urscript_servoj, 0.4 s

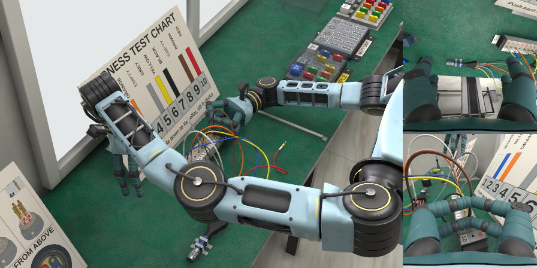R joints 24 25 -28 63 131 -63 -15, 549 -92 81, 29 96 1, 96 -29 0, 0, tips 19 -4 108, 19 6 109, -19 5 108, -19 -6 108. L joints 79 19 -65 44 82 -110 127, 558 182 173, -30 -14 -94, 21 -97 8, 112, tips 19 66 131, 19 -66 131, -19 -66 131, -19 66 131. Torso joints 653. Base. Camera 15 854 1121, 36 -61 -70, -85 -52 1
servoj([0.4214, 0.4431, -0.4919, 1.0914, 2.2784, -1.1027, -0.2573]) # right
rq_move(255) # right
set_thumb([0.019, -0.004, 0.108]) # right
set_index([0.019, 0.006, 0.109]) # right
set_middle([-0.019, 0.005, 0.108]) # right
set_ring([-0.019, -0.006, 0.108]) # right
servoj([1.3805, 0.3317, -1.1286, 0.7745, 1.4362, -1.9260, 2.2079]) # left
rq_move(0) # left
set_thumb([0.019, 0.066, 0.131]) # left
set_index([0.019, -0.066, 0.131]) # left
set_middle([-0.019, -0.066, 0.131]) # left
set_ring([-0.019, 0.066, 0.131]) # left
set_torso([0.653])
set_base([0.000, 0.000, 0.0000])

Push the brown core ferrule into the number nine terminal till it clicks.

servoj([0.4185, 0.4598, -0.5076, 1.1153, 2.2917, -1.0848, -0.2453]) # right
set_thumb([0.019, 0.011, 0.093]) # right
set_index([0.019, -0.016, 0.084]) # right
set_middle([-0.019, -0.016, 0.085]) # right
set_ring([-0.019, 0.015, 0.084]) # right
servoj([1.3849, 0.3275, -1.1293, 0.7655, 1.4355, -1.9280, 2.2041]) # left
set_torso([0.652])
set_base([0.000, 0.000, 0.0001])
